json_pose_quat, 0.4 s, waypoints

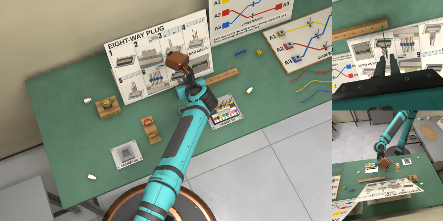R 581 -181 140, 70 17 -70, -25 97 -2, 14. Camera -30 -27 1392, 37 -5 -93, -14 -99 0
{"arm": {"position": [0.581, -0.181, 0.140], "rotation": [0.388, -0.122, 0.913, 0.039], "gripper": 0.014}}

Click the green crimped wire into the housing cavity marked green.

{"arm": {"position": [0.583, -0.181, 0.139], "rotation": [0.390, -0.122, 0.912, 0.040]}}
